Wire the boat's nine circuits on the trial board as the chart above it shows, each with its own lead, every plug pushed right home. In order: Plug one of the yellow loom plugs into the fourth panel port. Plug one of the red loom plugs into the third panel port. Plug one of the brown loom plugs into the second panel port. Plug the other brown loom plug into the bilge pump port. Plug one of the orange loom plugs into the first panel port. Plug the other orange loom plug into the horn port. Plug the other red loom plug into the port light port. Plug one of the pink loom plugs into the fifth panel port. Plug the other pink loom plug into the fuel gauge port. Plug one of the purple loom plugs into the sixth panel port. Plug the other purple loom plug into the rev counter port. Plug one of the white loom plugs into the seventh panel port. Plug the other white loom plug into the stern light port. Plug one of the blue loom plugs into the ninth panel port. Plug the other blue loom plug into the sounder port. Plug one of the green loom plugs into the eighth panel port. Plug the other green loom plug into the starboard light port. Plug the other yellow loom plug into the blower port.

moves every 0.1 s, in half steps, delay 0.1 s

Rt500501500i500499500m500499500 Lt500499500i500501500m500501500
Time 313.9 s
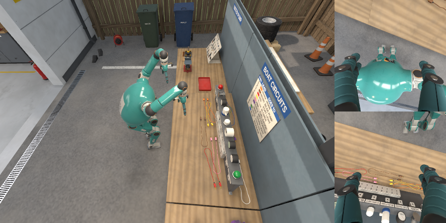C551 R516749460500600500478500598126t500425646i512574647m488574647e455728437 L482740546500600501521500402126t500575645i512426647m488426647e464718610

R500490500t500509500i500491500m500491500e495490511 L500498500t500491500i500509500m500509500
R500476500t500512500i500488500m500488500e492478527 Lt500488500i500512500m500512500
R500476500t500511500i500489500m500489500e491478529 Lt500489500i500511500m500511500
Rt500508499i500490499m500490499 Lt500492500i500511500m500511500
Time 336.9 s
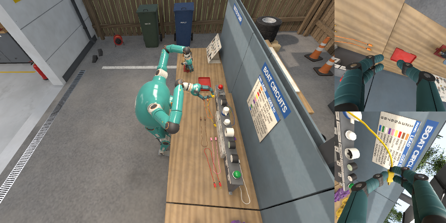C551 R565693440595526481532411534008t500488645i512512646m488513646e494713388 L548759596522597506473500596028t500523645i512478646m488478646e485725643

R490370469486502459500t500519490i500485493m500485493
R491376470485502460500t500522488i500483492m500483492
R492382473486502463500t500521489i500484493m500484493
R493398477489502466500t500523488i500482492m500482492e488490501
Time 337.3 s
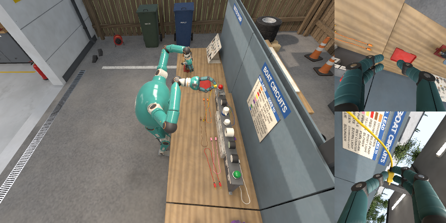C551 R563665433598496478506410543007t500488645i512512646m488513646e491711388 L548759596522597506473500596028t500523645i512478646m488478646e485725643

R495418482491502472500t500526485i500480490m500480490e492496499
R495446487493500482500i500479490m500479490e496498500
R499476493497500492500t500527485
Rt500522488i500482492m500482492
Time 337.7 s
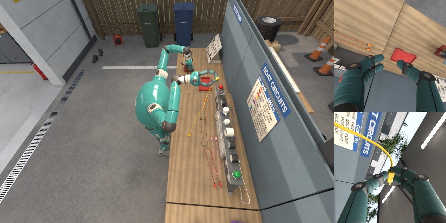C551 R562652429596482478494412547007t500488645i512512646m488513646e490710388 L548759596522597506474500596028t500523645i512478646m488478646e485725643

Rt500519491i500485494m500485494
R502502501
hold
hold
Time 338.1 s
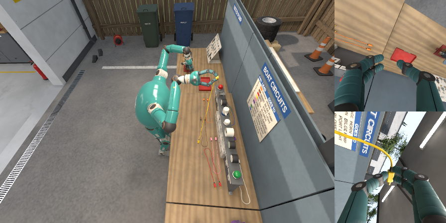C551 R562652429596481478494412547008t500488645i512512646m488513646e490710388 L548759596522597506474500596028t500523645i512478646m488478646e485725643

R502502501
hold
hold
hold
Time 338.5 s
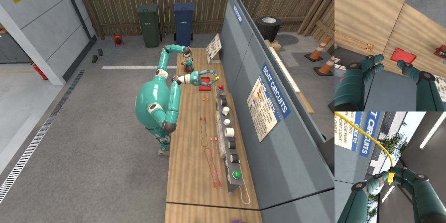C551 R563652429596482478494412547008t500488645i512512646m488513646e490710388 L548759596522597506473500596028t500523645i512478646m488478646e485725643

hold
hold
hold
R488500477499502506500
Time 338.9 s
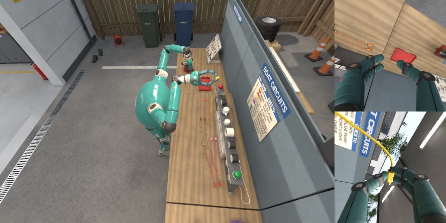C551 R563652429596482478494412547008t500488645i512512646m488513646e490710388 L548759596522597506474500596028t500523645i512478646m488478646e485725643

R475502454496502514500
R468502444495502515500
R467502446495502517500
R469502447495502517500
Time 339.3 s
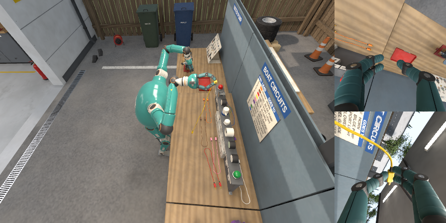C551 R557653419597491477504414550008t500488645i512512646m488513646e483711384 L548759596522597506474500596028t500523645i512478646m488478646e485725643

R471504448495502515500
R472504446496502514500
R470502445497500512500
R470502445499498513500
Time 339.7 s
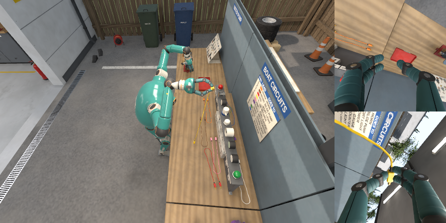C551 R550654407597500477513416553008t500488645i512512646m488513646e477714381 L548759596522597506474500596028t500523645i512478646m488478646e485725644

R469502447500498511500
R469502447499496508500
R470504445499494508500
R468512440498492510500
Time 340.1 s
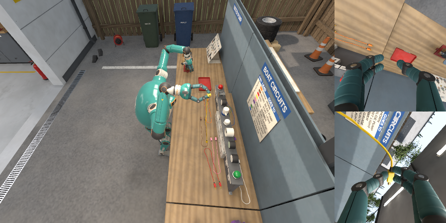C551 R543655395598507480517418554008t500488645i512512646m488513646e470717378 L548759596522597506474500596028t500523645i512478646m488478646e485725644

R469528442498488514500t500521489i500484493m500484493
R481560463493484525500t500519490i500485493
R498594490488482536500t500521489i500484493
R516614518484484541500
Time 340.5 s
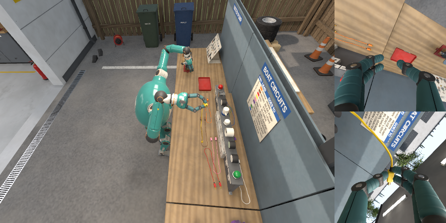C551 R539667388597523490524425561008t500488645i512512646m488513646e460722376 L548759596522597506474500596028t500523645i512478646m488478646e485725643

R525620537483486543500t500523488i500481492m500481492
R529624548483486543500t500526485i500479490m500479490
R529624548483484543500t500527484
R528620545484484541500i500479490m500478490
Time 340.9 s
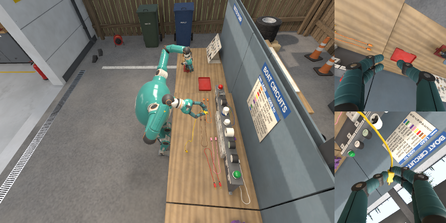C551 R545694397586550495537443573007t500488645i512512646m488513646e458724375 L548759596522597506473500596028t500523645i512478646m488478646e485725644

R531622549484484541500
R533622550485484539500
R534622552485484539500
R533618554486484536500t500524487i500481491m500480491e549494504
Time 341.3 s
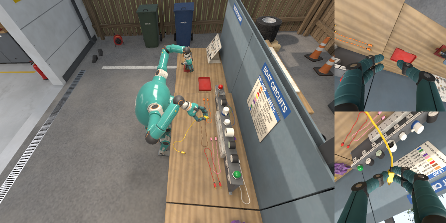C551 R551721408568573497542465584007t500488644i512512646m488513646e464724375 L548759596522597506474500596028t500523645i512478646m488478646e485725643

R537616556488484532500t500523487m500481491e553494504
R537614560490482526500t500520490i500484493m500484493
R540618562491482525500t500519490
R541612564495482522500t500520490
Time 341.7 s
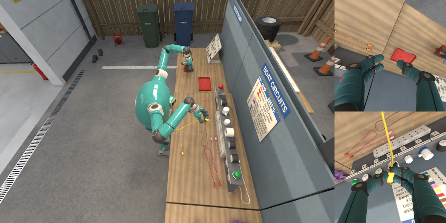C551 R559747421552585498536481591007t500488645i512512646m488513646e477723377 L548759596522597506474500596028t500523645i512478646m488478646e485725643

R544608568496480518500
R545608570498480514500t500519490i500485493m500485493e580518518
R545604570499480513500t500521490i500484493m500484493e579518524
R545604570499480513500t500523488i500481492m500481492
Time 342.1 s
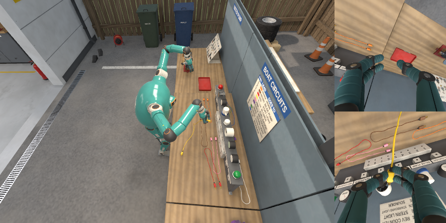C551 R569771436541591502525487596007t500488645i512512646m488513646e495727381 L548759596522597506474500596028t500523645i512478646m488478646e485725643

R546604569501480513500t500526485i500479490m500479490
R547606567501482513500t500527484m500478489
R546604564500482511500
R545606557500482511500i500478490
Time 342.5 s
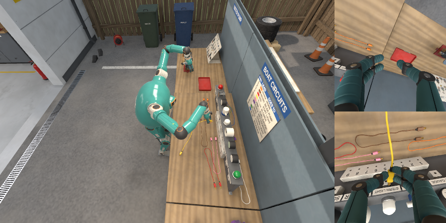C551 R579794451531595506512489599007t500488644i512512646m488513646e514737390 L548759596522597506473500596028t500523645i512478646m488478646e485725643

R544604544500484509500
R542602528499488506500e547550538
R542598514499490506500e537546534
R539590506500490504500
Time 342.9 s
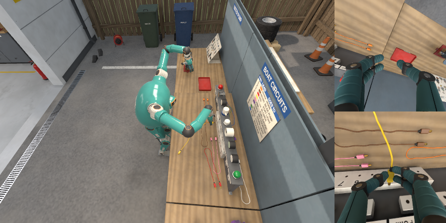C551 R588816458524597508503491600007t500488644i512512646m488513646e525748399 L548759596522597506474500596028t500523645i512478646m488478646e485725643

R533582499500492504500
R528564497
R521546498500498500500
R509524500500498500500t500524487i500480491m500480491
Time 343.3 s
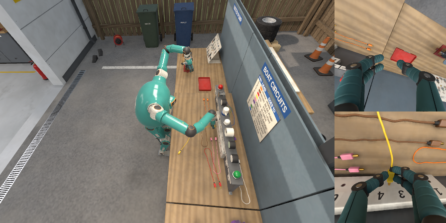C551 R594831458521597509499491600007t500488644i512512646m488513646e529757404 L548759596522597506474500596028t500523645i512478646m488478646e485725643

Rt500519491i500485494m500485494
Ri500485493
R500500500
hold
R500500496500498500500
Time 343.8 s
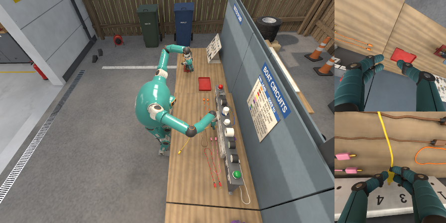C551 R594832458521597509499491600008t500488645i512512646m488513646e529758404 L548759596522597506473500596028t500523645i512478646m488478646e485725643

R498498490499496502500
R498498486500496504500
R498498486501496503500
R498500486501496503500
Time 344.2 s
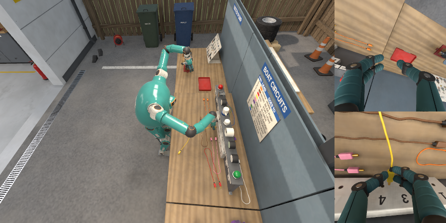C551 R594832456519598510496491600008t500488645i512512646m488513646e528757403 L548759596522597506473500596028t500523645i512478646m488478646e485725643

R497500488499496502500
R498500486498496504500
R497500488500496504500
R499498493
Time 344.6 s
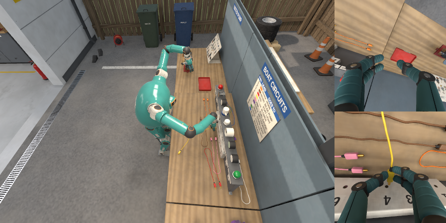C551 R593832453516598510494491599008t500488645i512512646m488513646e527757402 L548759596522597506474500596028t500523645i512478646m488478646e485725643

hold
hold
hold
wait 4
R498500499499500497500
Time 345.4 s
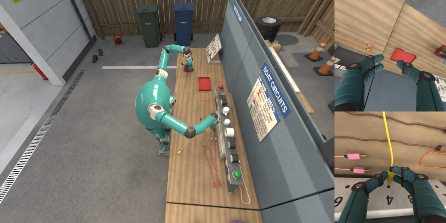C551 R593831452516598511493490599008t500488645i512512646m488513646e527757402 L548759596522597506474500596028t500523645i512478646m488478646e485725643

hold
R505500498
R512500499
R515500500
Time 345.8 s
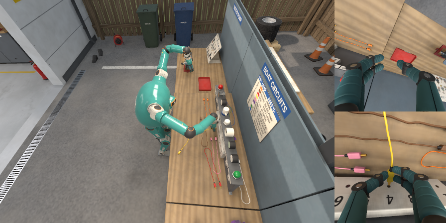C551 R594831452517598510493491599008t500488645i512512646m488513646e527757402 L548759596522597506474500596028t500523645i512478646m488478646e485725643

R518500499
R526500496
R534500498t500521490i500483493m500483493
R537500497t500523487i500481491m500481491
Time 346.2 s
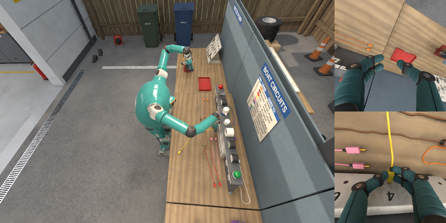C551 R598832452515598510493491599007t500488645i512513646m488513646e529759405 L548759596522597506474500596028t500523645i512478646m488478646e485725643

R537498495t500525485i500479490m500479490
R530500496t500526484i500478489m500478489
R528500497t500526485
R516500498e499490497
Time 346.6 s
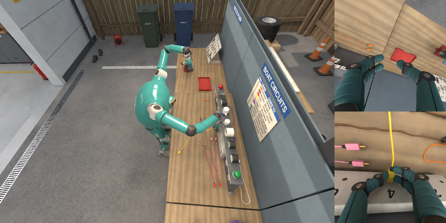C551 R599832451514598510492491599007t500489644i512513646m488513646e530759407 L547759596522597506474500596028t500523645i512478646m488478646e485725643

R504500500
R497500501
R495500502
R499500502501500498500
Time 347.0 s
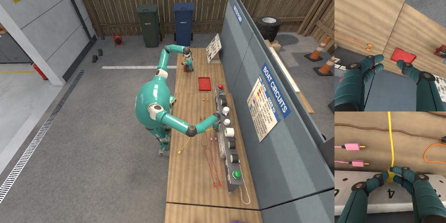C551 R598831451517598510493491599007t500489644i512513646m488513646e529758405 L548759596522597506473500596028t500523645i512478646m488478646e485725644

R504500500t500521489i500482492m500482492
R506500501t500518491i500484494m500484494
Rt500521489i500482492m500482492
Rt500524487i500480491m500480491
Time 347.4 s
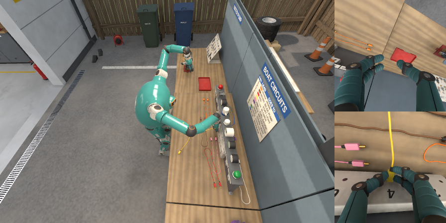C551 R599832451517598510493491599007t500489644i512513646m488513646e529758405 L548759596522597506474500596028t500523645i512478646m488478646e485725643

Rt500526484i500478489m500478489
Rt500526485i500478490
R502500501t500518490i500485493m500485493
R500500500t500501498i500498498m500498498
R500498500t500490501i500508500m500508500
R498492499t500488501i500510501m500509500
R484464497t500488502i500510502m500509501
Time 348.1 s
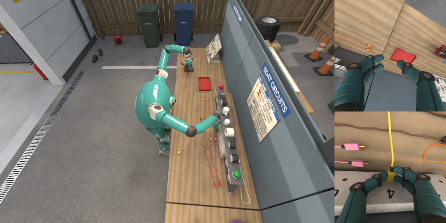C551 R598831452517598511493491599020t500481645i512518646m488518646e529757405 L548759596522597506473500596028t500523645i512478646m488478646e485725644

R465438495t500495501i500505501m500504501
R433434499i500501500
R404450503t500501500e452458450
R404466505e454464456
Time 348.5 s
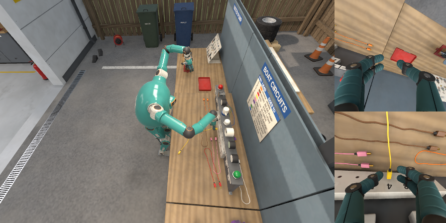C551 R585818452518598510493491599029t500476646i512523647m488522647e521749396 L548759596522597506473500596028t500523645i512478646m488478646e485725643

R419478505
R450492504
R484496502
hold
